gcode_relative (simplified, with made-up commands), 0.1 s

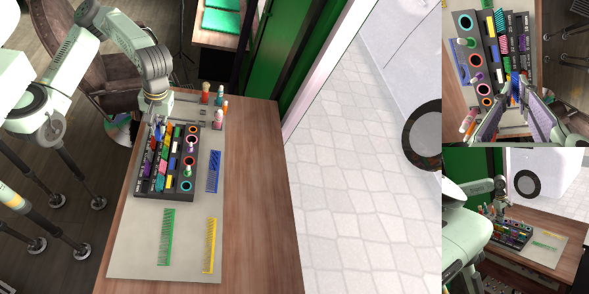R 566 41 179, 0 1 -100, -99 11 0, 11. Base. Camera 683 -438 798, 11 57 -81, 99 4 16

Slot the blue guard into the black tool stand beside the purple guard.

G91 G1 X-5.2 Y-23.8 Z-0.9 A0.1 B-0.1 C1.0 S7.4
